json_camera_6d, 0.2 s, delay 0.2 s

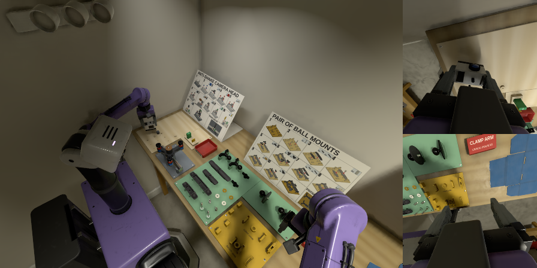R 272 306 514, 2 71 70, 61 55 -57, 94. L -317 -58 1128, 2 71 70, 96 -20 18, 63. Base. Camera 811, -2 -71 -70
{"right": {"position": [0.272, 0.306, 0.514], "rotation": [0.792, -0.439, 0.424, 0.610, 0.547, -0.573], "gripper": 0.094}, "left": {"position": [-0.317, -0.058, 1.128], "rotation": [-0.270, -0.672, 0.689, 0.963, -0.203, 0.179], "gripper": 0.063}, "base": [0.000, 0.000, 0.000]}

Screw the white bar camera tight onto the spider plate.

{"right": {"position": [0.272, 0.306, 0.514], "rotation": [0.792, -0.439, 0.424, 0.610, 0.547, -0.573], "gripper": 0.094}, "left": {"position": [-0.304, -0.054, 1.104], "rotation": [0.087, -0.700, 0.708, 0.996, 0.046, -0.077], "gripper": 0.055}, "base": [0.000, 0.000, 0.000]}
